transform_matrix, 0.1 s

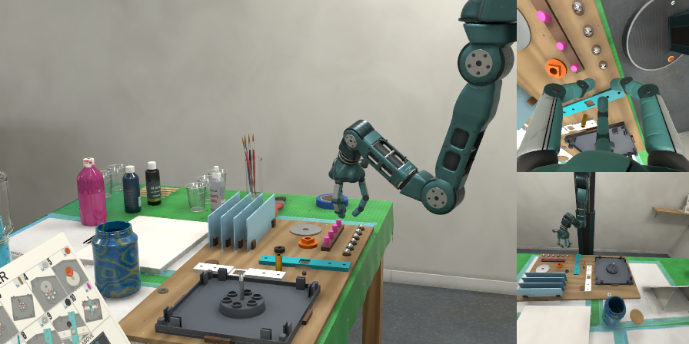R 435 -128 146, 0 0 -100, -63 77 0, 28, tips 0 -23 152, 19 11 152, -19 11 152. Base. Camera 5 1700 753, 34 -90 -25, -94 -35 -3
matrix: -0.774 -0.633 -0.001 0.435 -0.633 0.774 0.001 -0.128 0.000 0.001 -1.000 0.146; gripper: 0.028; thumb: 0.000 -0.023 0.152; index: 0.019 0.011 0.152; middle: -0.019 0.011 0.152
base: 0.000 0.000 0.000

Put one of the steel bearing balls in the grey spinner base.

matrix: -0.774 -0.633 -0.002 0.435 -0.633 0.774 0.001 -0.128 0.001 0.002 -1.000 0.126; index: 0.020 0.011 0.153; middle: -0.020 0.011 0.153
